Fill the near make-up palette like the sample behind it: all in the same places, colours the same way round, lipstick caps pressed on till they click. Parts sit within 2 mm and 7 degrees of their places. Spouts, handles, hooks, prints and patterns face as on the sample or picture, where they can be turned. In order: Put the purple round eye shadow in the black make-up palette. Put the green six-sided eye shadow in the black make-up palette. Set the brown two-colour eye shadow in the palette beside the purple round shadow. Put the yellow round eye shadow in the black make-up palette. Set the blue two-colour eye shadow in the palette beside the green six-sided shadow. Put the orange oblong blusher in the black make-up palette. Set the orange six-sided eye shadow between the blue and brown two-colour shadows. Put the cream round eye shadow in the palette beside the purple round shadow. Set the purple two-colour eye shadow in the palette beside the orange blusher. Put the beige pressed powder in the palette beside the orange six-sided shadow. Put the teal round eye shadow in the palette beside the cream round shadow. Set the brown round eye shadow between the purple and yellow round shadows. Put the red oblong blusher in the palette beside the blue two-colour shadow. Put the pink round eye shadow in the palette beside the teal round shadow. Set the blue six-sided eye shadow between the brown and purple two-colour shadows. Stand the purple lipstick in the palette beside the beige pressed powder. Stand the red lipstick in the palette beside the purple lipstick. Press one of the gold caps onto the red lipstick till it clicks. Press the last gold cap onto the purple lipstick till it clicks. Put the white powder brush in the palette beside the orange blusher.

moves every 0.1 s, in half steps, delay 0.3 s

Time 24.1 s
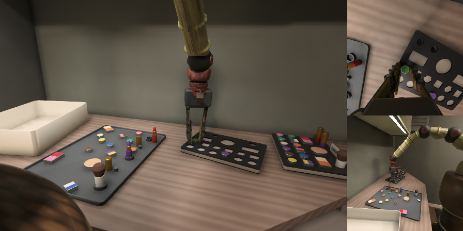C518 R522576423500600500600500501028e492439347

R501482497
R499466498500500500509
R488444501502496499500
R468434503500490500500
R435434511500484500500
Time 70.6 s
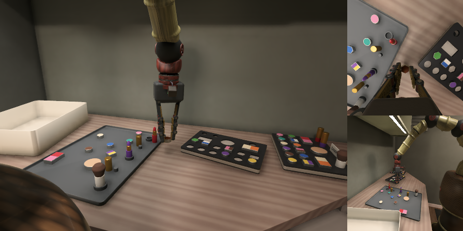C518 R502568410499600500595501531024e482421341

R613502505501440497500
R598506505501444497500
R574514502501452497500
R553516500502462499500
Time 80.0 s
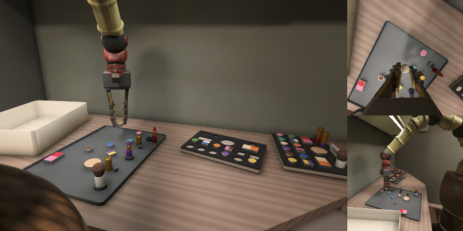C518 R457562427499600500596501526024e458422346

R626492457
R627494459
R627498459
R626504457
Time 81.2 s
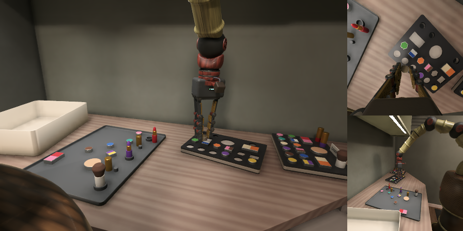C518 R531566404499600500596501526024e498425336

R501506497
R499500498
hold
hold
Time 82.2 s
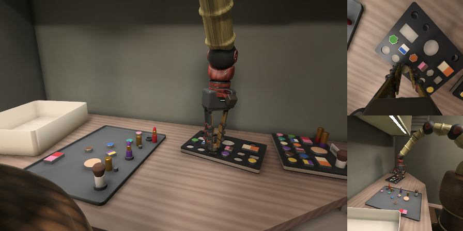C518 R535572403500600500596500526024e500428337

R499498498
R499504498
R499508498
R501508497
R501508497
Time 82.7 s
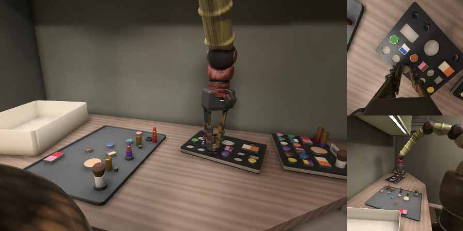C518 R535573403500600500596500526024e500429337

R499508498
R499506498
R499502498
hold
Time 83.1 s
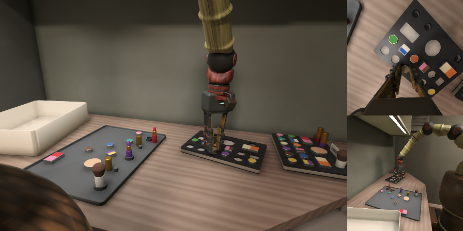C518 R535575403500600500596501526024e500430338

hold
R499498498500500500510
R499498498500500500505
hold
hold
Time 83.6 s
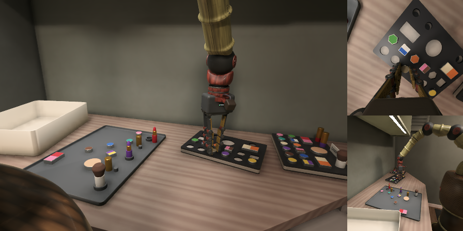C518 R535576403500600500596500526024e500431338

hold
hold
hold
hold
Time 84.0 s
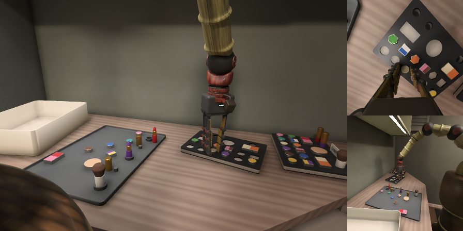C518 R535576403500600500596500526029e500431338

R501482497
R496466498500500500508
R479450498500496500500
R455446495500490500500
R422446496500486500500
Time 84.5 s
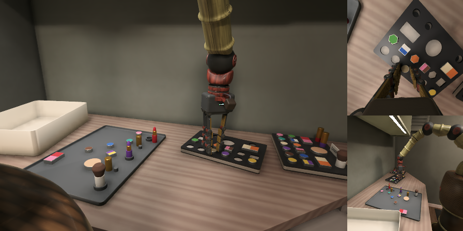C518 R535573403500600500596500526029e500429337

R395452495500484500500
R375462494500482500500
R368468496500480500500
R363474495498478501500
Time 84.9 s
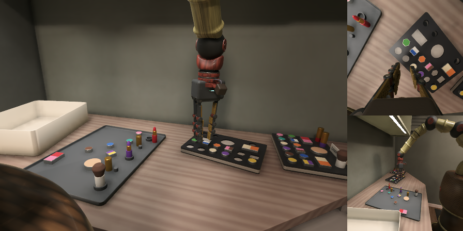C518 R520563402500600500594500535036e490418335

R363480495499478503500
R363488495499478503500
R363496492499478503500
R363508492498478501500
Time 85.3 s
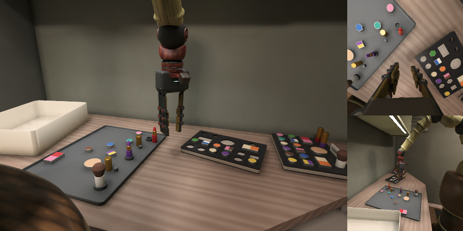C518 R492558401501600500588499548037e475410333

R367520494499478503500
R386536496499480503500
R409550495501482502500
R442556494501486502500
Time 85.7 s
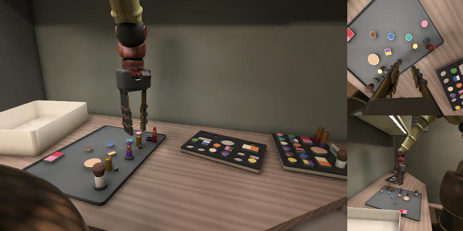C518 R464560400501600500579500562037e459409334

R468552495501488502500
R489536498
R498522497
R502508499501500502500
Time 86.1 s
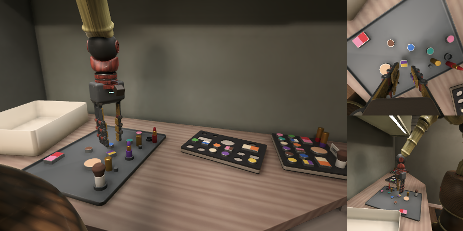C518 R450571399501600500572500570037e452415339

hold
hold
hold
hold
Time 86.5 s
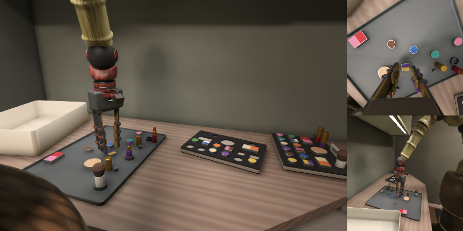C518 R449574399500600500571500571037e451418340

hold
R502496496
R504496495
Re501504519
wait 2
R502508499500502500500
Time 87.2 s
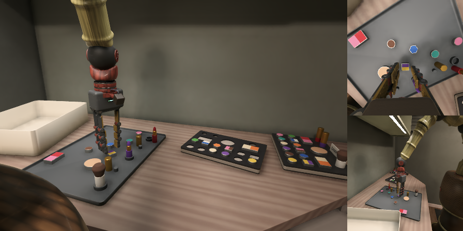C518 R450574399500600500571500571037e452417340

R502518499500504500500
R501520497
R502514499500502500481
R502506499
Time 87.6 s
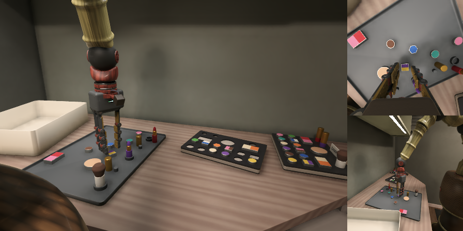C518 R450576399500600500572500570037e452419342

R501502497
hold
hold
hold
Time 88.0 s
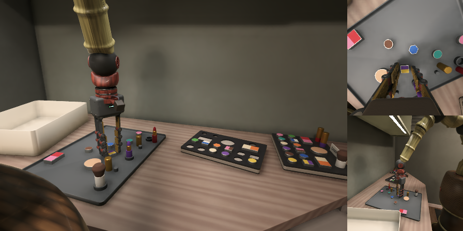C518 R450579400500600500572500569037e452421343

hold
hold
hold
R502496496500500500492
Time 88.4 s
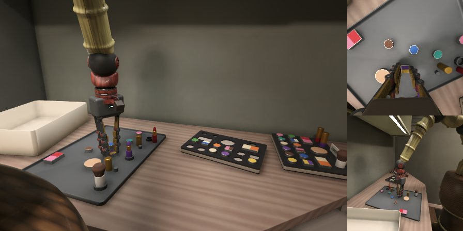C518 R450579400500600500572500569025e452421343

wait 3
R501484497
R501466497
R502440499501508502500
R506424498500516500500
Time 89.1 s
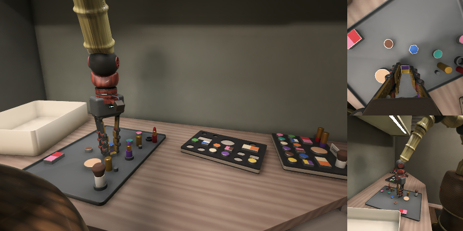C518 R450579399500600500572500569025e452420343

R531416496500522500500
R563420496500526500500
R599440495498530501500
R622460494498534501500
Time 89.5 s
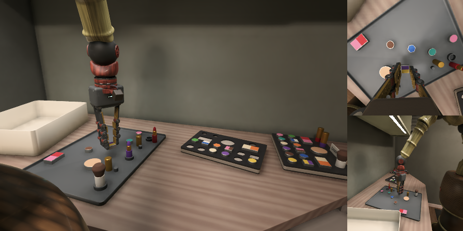C518 R451567399500600500577500564025e453411336

R634476493499536498500
R635482495501536497500
R634490493499536498500
R634494493499538498500
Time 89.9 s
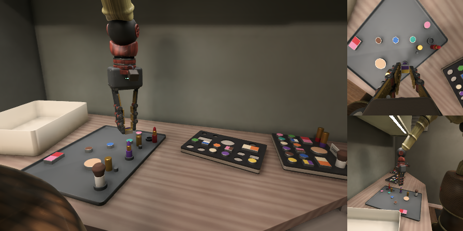C518 R472556399499600500589501545025e466406332

R635498492501540497500
R635502492501540497500
R635504492501540497500
R635508492501540497500
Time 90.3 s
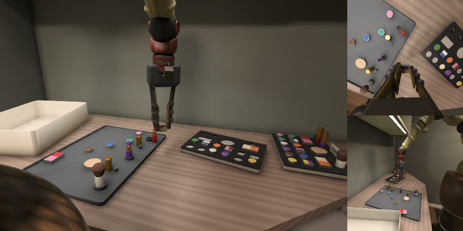C518 R499555399499600499598501519025e480408330

R634514493502540499500
R634518493502538499500
R634522493501536497500
R629528494501534497500
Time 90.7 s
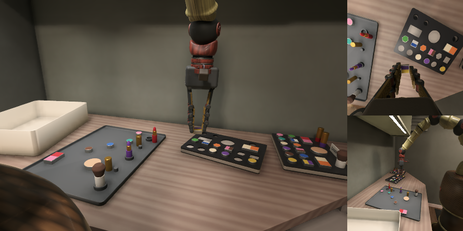C518 R527556398499600500600501491025e495415330

R614534492501530497500
R596538495501528497500
R568540497501524497500
R542538498501520497500
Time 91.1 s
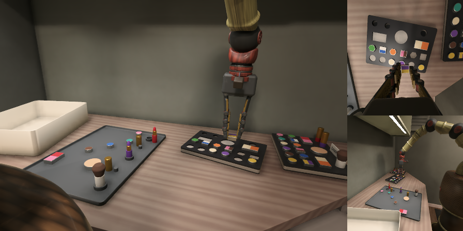C518 R554562398499600500594501466025e510427330

R519528499501512497500
R504518499
R499508498
hold
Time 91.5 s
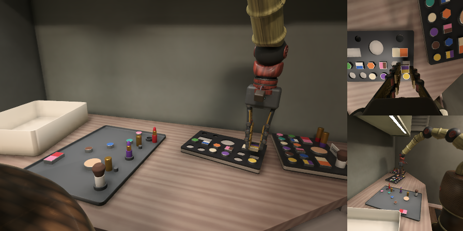C518 R568570397499600500587500451025e517436331

hold
R497496499
hold
hold
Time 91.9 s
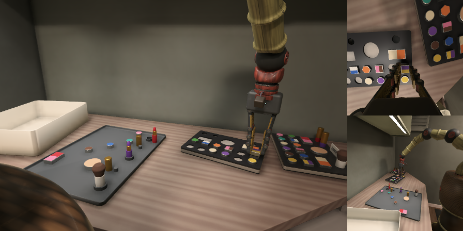C518 R569573397500600500587500450025e517437332

R494496499
R493496500
hold
hold
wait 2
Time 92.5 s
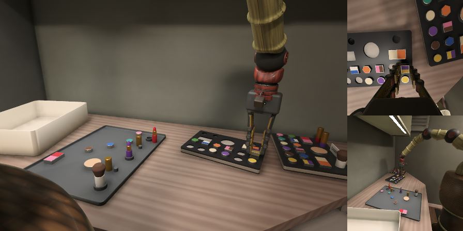C518 R568573397500600500587500450025e517437332

R496500498
R496506498
R496508498
R497508499
R497506499
R496506498
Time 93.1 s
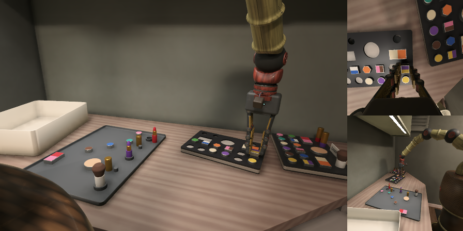C518 R568574397500600500587500450025e517438332

R497502499
hold
hold
hold
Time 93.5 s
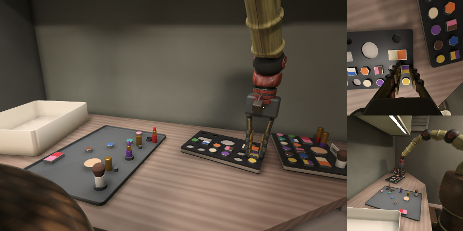C518 R568576397500600500587500450025e517440333

R498496497500500500510
R498496497500500500504
hold
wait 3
R497496499
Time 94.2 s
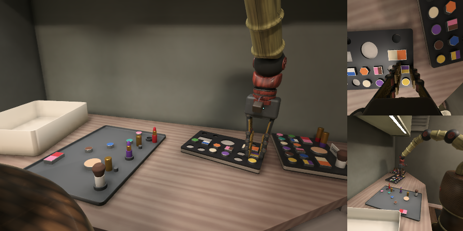C518 R568576397500600500587500450028e517440333

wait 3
R494484499
R488470496
R465460495500494500500
R437462493500490500532
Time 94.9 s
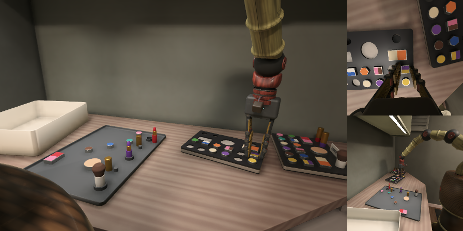C518 R568576397500600500587500450029e517439333

R409462492500486500500
R391464490500484500500
R377468487500482500500
R370472487499480503500
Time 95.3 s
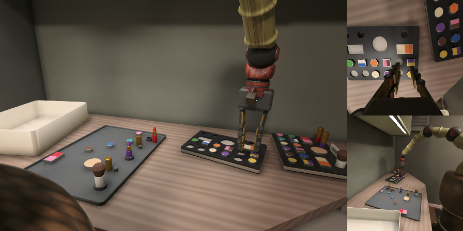C518 R556568396500600500590500456029e510429331

R367474487499478503500
R367476487498478501500
R366480485498476501500
R369482486499476503500
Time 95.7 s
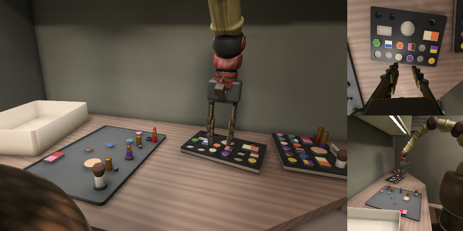C518 R531563393500600501595500469049e496416330

R368486484499476503500
R369488486501476502500
R367490487498476501500
R367494487499476503500
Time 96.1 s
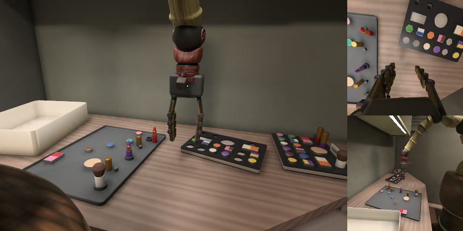C518 R503560390500600500599500485061e481408328

R369500486499476503500
R371506485499476503500
R370512487499478503500
R372520486499480503500
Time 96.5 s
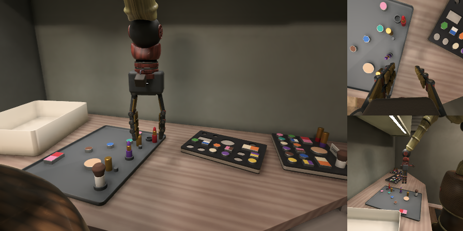C518 R476559387501600500600499502061e466404327

R387534488501480502500
R407542489501482502500
R438546491499484503500
R463544496499488503500
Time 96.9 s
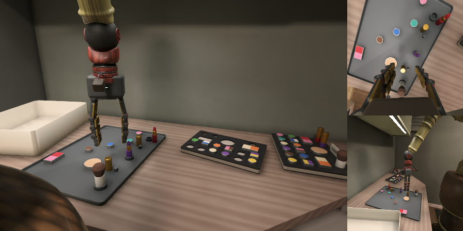C518 R450563384501600500598499517061e451405329

R486536497
R496522498501498502500
hold
hold
